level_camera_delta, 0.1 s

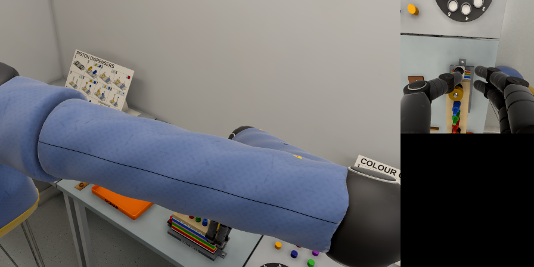R 131 826 667, 2 100 3, -55 4 -83, 21, tips 0 -21 174, 15 23 178, -15 24 178. Base. Camera 948, 4 56 83, 100 -7 0

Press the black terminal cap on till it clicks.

R497517495496499503507t500492505i500500500m500500500 B500500500
